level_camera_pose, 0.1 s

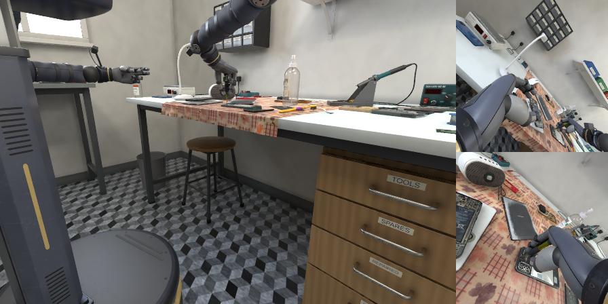R -8 41 980, 11 99 11, 73 -15 66, 2, tips 15 38 124, 24 57 126, 5 54 124, -10 43 56, -22 42 51. L -383 -48 1109, 97 0 -24, -24 0 -97, 35, tips 15 -22 124, 24 -72 125, 6 -72 125, -10 -40 66, -22 -39 59. Base. Camera 856, 0 29 96, 100 0 0
R498510495511599511573485566002t500500500i500500500m500500500r500500500l500500500 L404488527597500476476500403035t500500500i500500500m500500500r500500500l500500500 B500500500

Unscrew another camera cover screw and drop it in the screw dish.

R499512495510599510572486568000t500517493i497487495m500497499l501499500 L404488528597500476476500403035l500500499
